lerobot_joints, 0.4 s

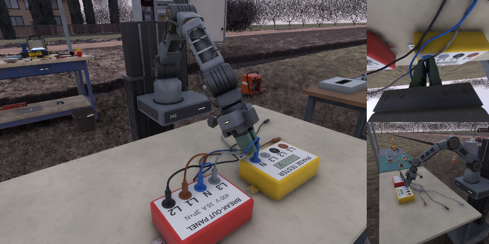R joints 15 44 79 29 31 -50, 683 -120 939, 52 12 -85, -23 97 -1, 11. Torso joints 485. Base. Camera 995 -531 1231, -76 50 -40, 56 83 -3
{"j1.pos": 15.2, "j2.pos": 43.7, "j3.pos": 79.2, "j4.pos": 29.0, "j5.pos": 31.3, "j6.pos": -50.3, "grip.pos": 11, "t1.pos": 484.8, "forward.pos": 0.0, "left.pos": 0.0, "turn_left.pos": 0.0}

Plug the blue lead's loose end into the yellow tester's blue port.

{"j1.pos": 15.0, "j2.pos": 46.2, "j3.pos": 78.2, "j4.pos": 27.8, "j5.pos": 31.1, "j6.pos": -49.4, "grip.pos": 0, "t1.pos": 484.2, "forward.pos": 0.1, "left.pos": 0.0, "turn_left.pos": 0.0}
